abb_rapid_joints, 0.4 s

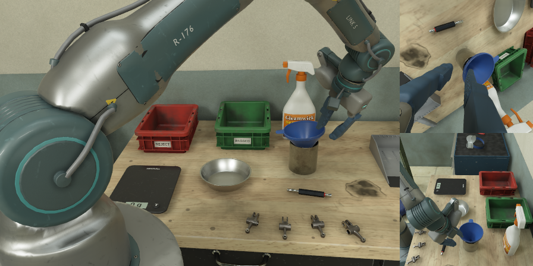R joints -2 57 72 33 50 -20, 734 125 167, 8 43 -90, -3 91 42, 30. Torso joints 381. Camera -25 -401 600, 51 74 -45, 80 -59 -6
MoveAbsJ [-1.6,56.8,71.7,33.2,50.5,-20.5], vmax, fine, tool0;
g_MoveTo 29.5;
Set_torso [381.0];

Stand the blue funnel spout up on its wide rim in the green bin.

MoveAbsJ [-3.6,61.8,68.4,34.3,49.3,-21.0], vmax, fine, tool0;
